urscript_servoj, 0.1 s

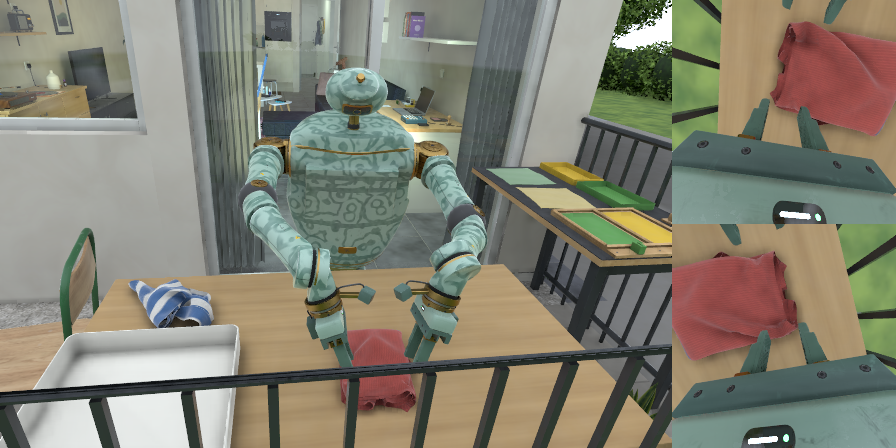R joints 101 6 -96 38 -94 76 -83, 713 -40 870, 18 36 -91, 98 -3 18, 40. L joints 88 9 -56 46 97 -99 -31, 711 90 877, 19 -30 -93, -98 -3 -19, 40. Torso joints 223. Base. Camera 1322 -114 1461, -90 6 -43, 4 100 4
servoj([1.7707, 0.0967, -1.6842, 0.6587, -1.6359, 1.3217, -1.4510]) # right
rq_move(162) # right
servoj([1.5404, 0.1609, -0.9712, 0.7952, 1.6919, -1.7271, -0.5394]) # left
rq_move(162) # left
set_torso([0.223])
set_base([0.000, 0.000, 0.0000])

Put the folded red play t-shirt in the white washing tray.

servoj([1.8158, 0.1188, -1.7021, 0.7097, -1.6214, 1.3281, -1.4223]) # right
servoj([1.5677, 0.1780, -0.9810, 0.8371, 1.7227, -1.7573, -0.4965]) # left
set_torso([0.211])
